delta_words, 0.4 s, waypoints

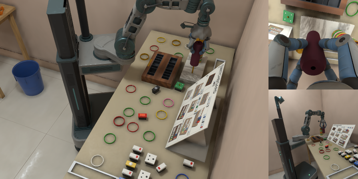R 342 916 1134, 0 100 0, 84 0 54, 43, tips 0 -30 157, 30 0 157, 0 32 157, -32 0 157. Base. Camera 1134, 0 74 67, 100 0 0

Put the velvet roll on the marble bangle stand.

R left 1 down 60 away 1 tipaway 0 close 15t500512496i480502491m498477489r523502490 B501500500
